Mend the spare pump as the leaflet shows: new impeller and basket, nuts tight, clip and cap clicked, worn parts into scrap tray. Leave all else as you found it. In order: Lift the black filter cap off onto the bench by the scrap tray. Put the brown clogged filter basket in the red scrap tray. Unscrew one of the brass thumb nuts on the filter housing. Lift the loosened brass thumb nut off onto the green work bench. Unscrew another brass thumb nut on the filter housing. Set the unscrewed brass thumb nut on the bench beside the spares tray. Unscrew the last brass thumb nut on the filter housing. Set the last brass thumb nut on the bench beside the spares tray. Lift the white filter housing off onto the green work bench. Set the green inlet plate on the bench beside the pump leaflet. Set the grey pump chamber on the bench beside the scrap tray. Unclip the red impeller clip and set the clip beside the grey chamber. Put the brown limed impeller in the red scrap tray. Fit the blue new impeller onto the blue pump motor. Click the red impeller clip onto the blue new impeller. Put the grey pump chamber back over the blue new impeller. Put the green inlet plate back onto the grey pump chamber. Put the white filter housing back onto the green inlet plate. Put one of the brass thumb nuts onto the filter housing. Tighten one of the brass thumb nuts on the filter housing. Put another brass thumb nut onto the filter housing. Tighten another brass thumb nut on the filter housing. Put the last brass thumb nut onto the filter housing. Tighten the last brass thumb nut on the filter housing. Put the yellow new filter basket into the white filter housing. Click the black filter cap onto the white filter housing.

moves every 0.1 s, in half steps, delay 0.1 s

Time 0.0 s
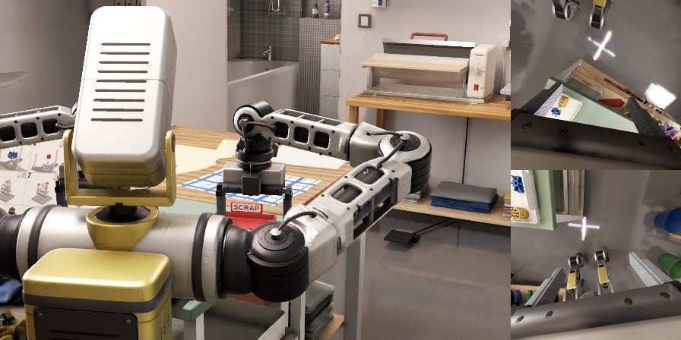C516 R499624585500600500599500485110e560579548 L423625593500600500401500515110e354582574

hold
R500494500 L500494500
R500480500e500482500 L500480500e500482500
R500466500e500466500 L500466500e500466500
R500462500e500460500 L500462500e500460500
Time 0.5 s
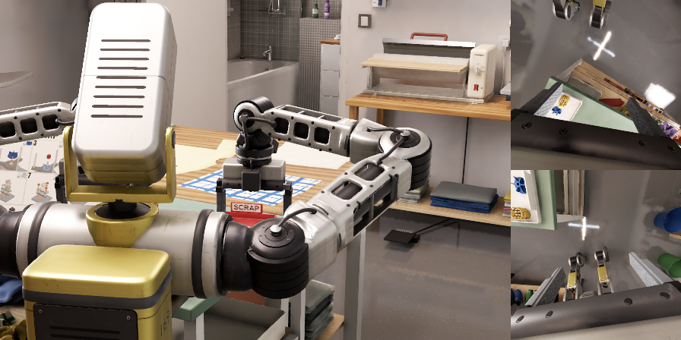C516 R499621585500600500599500485110e560578548 L422622594500600500401500515110e354580574

R500472500e500468500 L500472500e500468500
R500486500e500482500 L500486500e500482500
R500496500
hold
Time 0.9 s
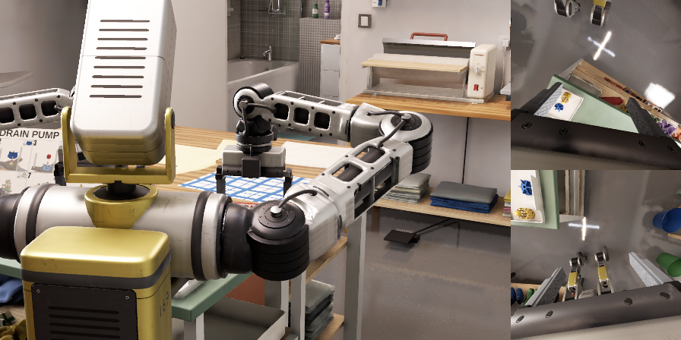C516 R499616585500600500599500485110e560571548 L423617593500600500401500515110e354573574

hold
L500498500
hold
B500500496
B500500488
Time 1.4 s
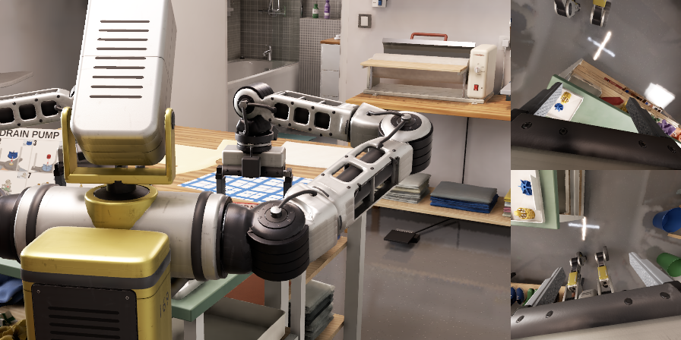C516 R499616585500600500599500485110e560571547 L422617593500600500401500515110e354573574

B500500477
B500500467
R503500499 L502500501 B500500457
B500500449
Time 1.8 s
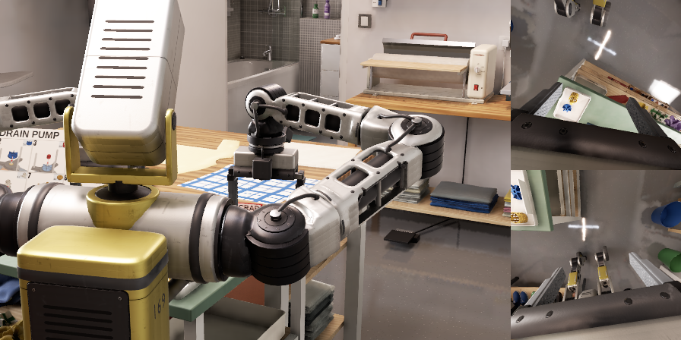C516 R506616581500600500597500477110e563571540 L430617595500600500403500523110e359573580

L503500499 B500500441
B500500435
R501500498 B500500430
B500500426
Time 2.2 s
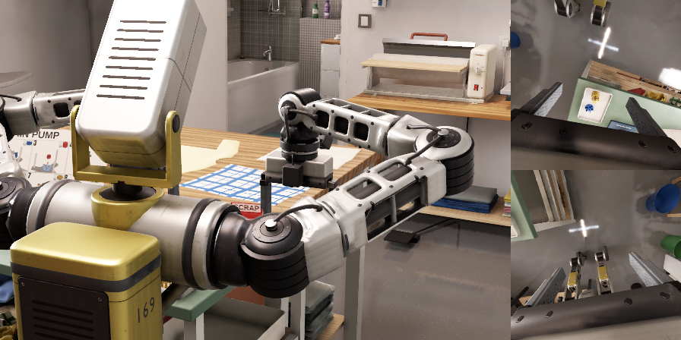C516 R521616569500600500591500459110e569571520 L449617597500600500409500541110e375573595

B500500422
B500500421
B500500421
B500500423
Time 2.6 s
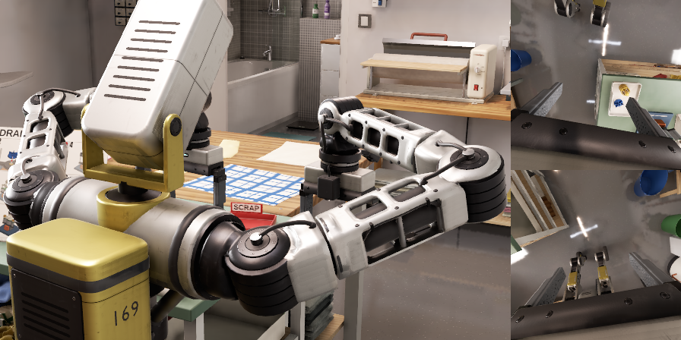C516 R536616550500600500579500439110e571571491 L473617595500600500421500561110e400573610

B500500426
B500500430
B500500435
B500500441
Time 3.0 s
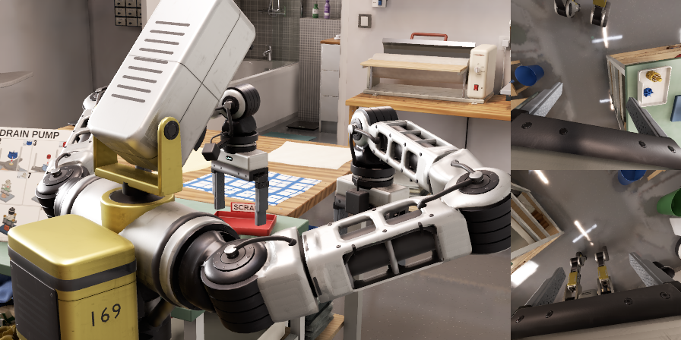C516 R546616530500600500563500423110e567571464 L495617587500600500437500577110e427573618

B500500449
R499500502 B500500458
B500500468
L499500502 B500500477
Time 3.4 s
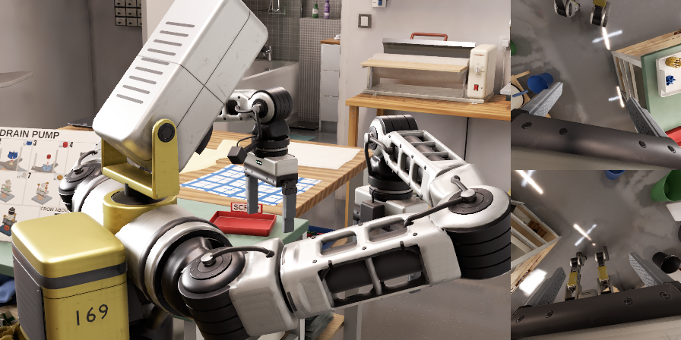C516 R550616515500600500551500414110e560571446 L507617580500600500449500586110e447573620

B500500487
R499500502 L497500501 B501500497
B506500504
B513500508
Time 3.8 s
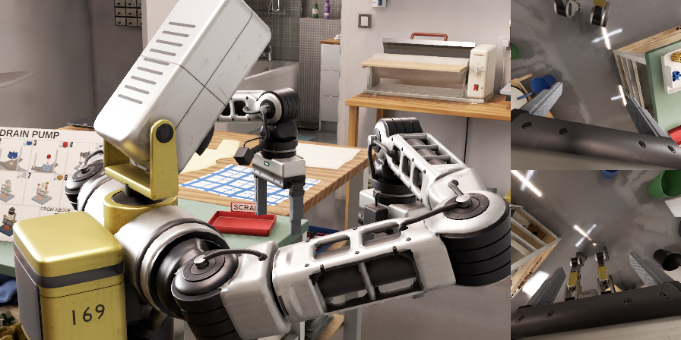C516 R550616513500600500549500413110e558571441 L510617578500600500451500587110e452573620

B520500512
B527500516
B534501520
L501500503 B541501524
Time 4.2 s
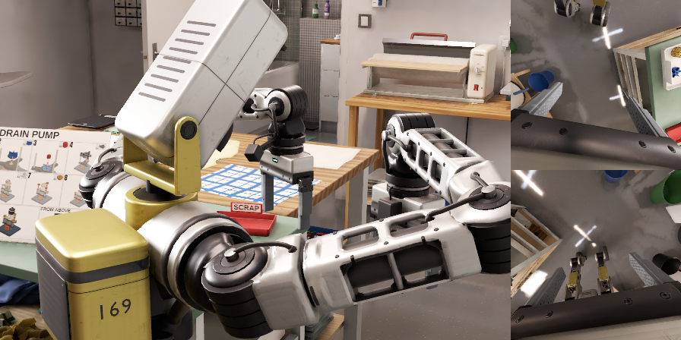C516 R558616521500600500552500415110e567571449 L515617585500600500448500585110e455573624

B546501528
B551501531
R501500503 B556502533
B560502536
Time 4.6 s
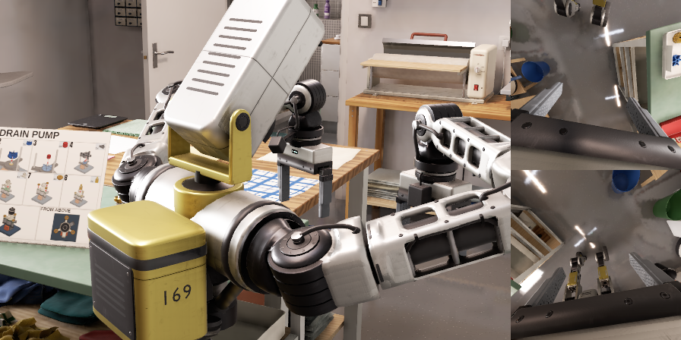C516 R571616539500600500559500419110e587571469 L523617599500600500441500581110e461573635

L501502503 B564502539
B567503540
B569503541
B570503542
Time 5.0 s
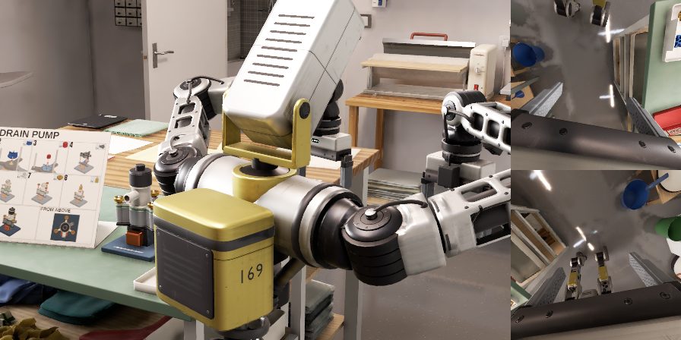C516 R591616572500600500569500427110e613571501 L536617626500600500431500573110e468573650

B571503543
B571503543
B570503543
B569503542
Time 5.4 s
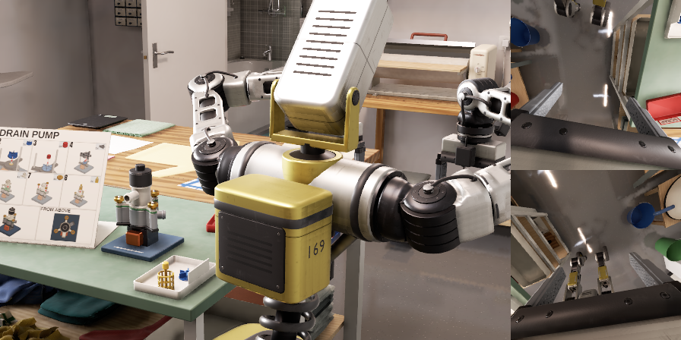C516 R606616607500600500578500437110e637571539 L544617653500600500422500563110e474573668

B567502541
B565502539
B561502537
B557502534
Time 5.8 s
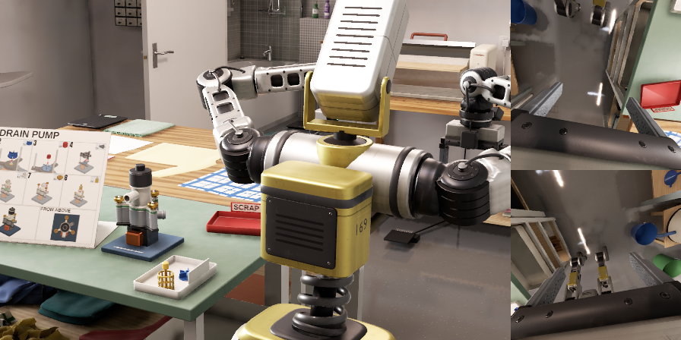C516 R616616641500600500585500447110e656571578 L549617679500600500415500553110e478573686

B552501531
R499500497 B547501528
B541501525
B535501522
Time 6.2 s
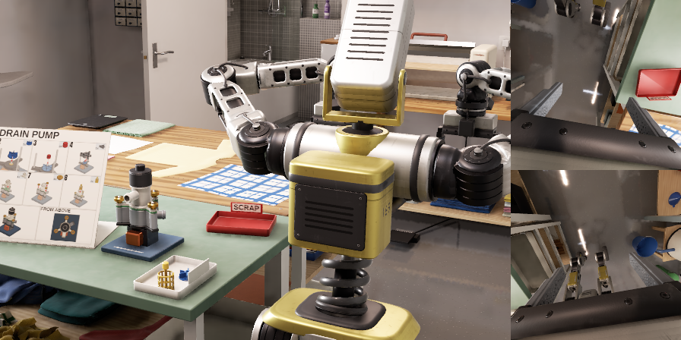C516 R621616668500600500589500455110e666571610 L551617699500600500411500545110e479573700

B529501518
L501500498 B522500513
B515500509
B508500505
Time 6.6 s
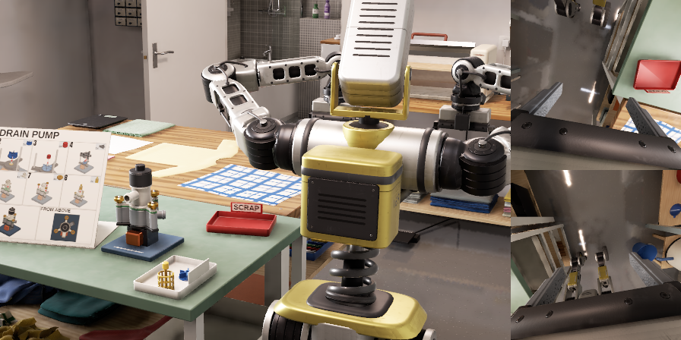C516 R622616682500600500592500460110e671571629 L550617710500600500408500540110e479573708

hold
B501500500
R501500498
B503500502
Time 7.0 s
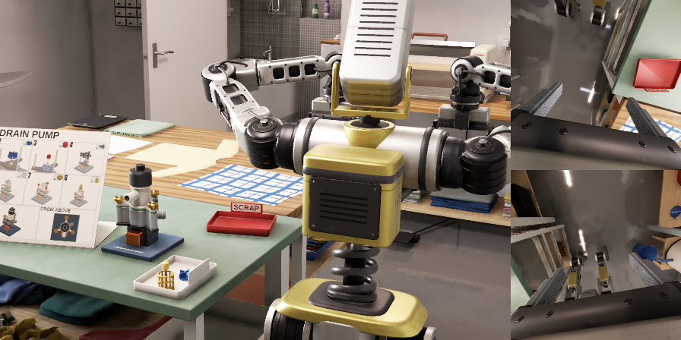C516 R622616683500600500592500460110e672571632 L550617711500600500408500540110e479573709

L500500500 B504500503
B505500503
B506500503
B507500503
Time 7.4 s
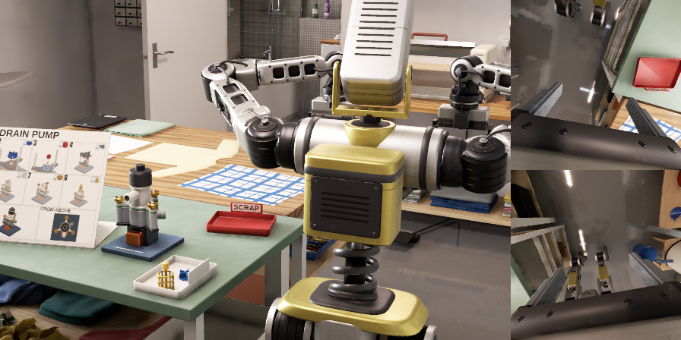C516 R622616685500600500592500461110e672571634 L550617712500600500408500539110e479573710

B507500504
B507500505
B508500505
B509500505
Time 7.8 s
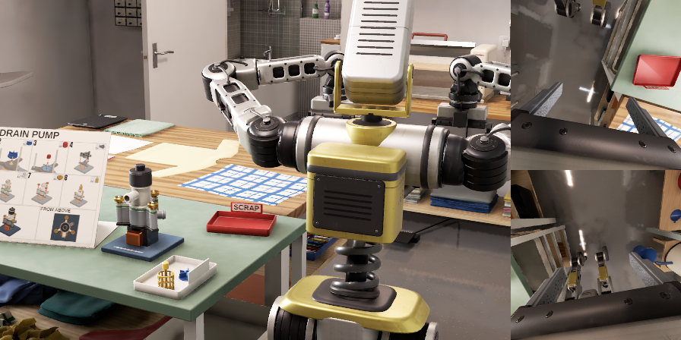C516 R623616689500600500593500462110e673571638 L550617715500600500407500538110e479573712

B509500506
B510500506
B510500506
B510500506
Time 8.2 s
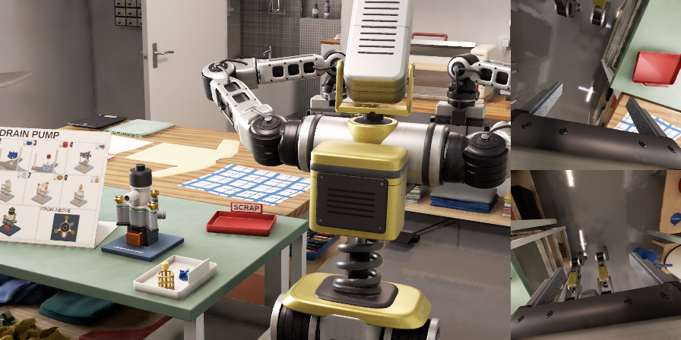C516 R623616694500600500593500464110e674571644 L550617719500600500407500536110e479573715

B510500506
B511500506
B511500507
B511500507
